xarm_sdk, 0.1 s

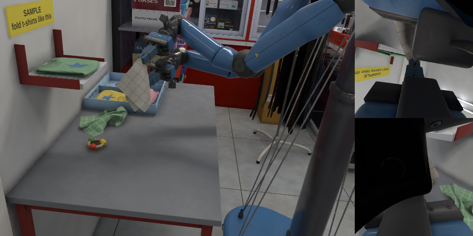R 639 47 1047, 48 82 -29, 87 -49 4, 6. L 649 69 1145, 46 77 -44, -87 49 -5, 4. Base. Camera 457 1141 1443, 5 -90 -43, -99 -8 7
right.set_servo_cartesian([638.7, 47.4, 1047.0, 172.4, -72.8, 67.6])
right.set_gripper_position(56)
left.set_servo_cartesian([648.7, 68.8, 1145.3, -173.8, 63.4, -113.9])
left.set_gripper_position(37)
base.move(0.0, 0.0, 0.0)

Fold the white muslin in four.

right.set_servo_cartesian([631.7, 41.2, 1045.2, 170.8, -68.2, 69.5])
right.set_gripper_position(51)
left.set_servo_cartesian([645.3, 75.6, 1140.6, -172.9, 59.6, -113.1])
left.set_gripper_position(58)
base.move(0.1, -0.1, 0.0)
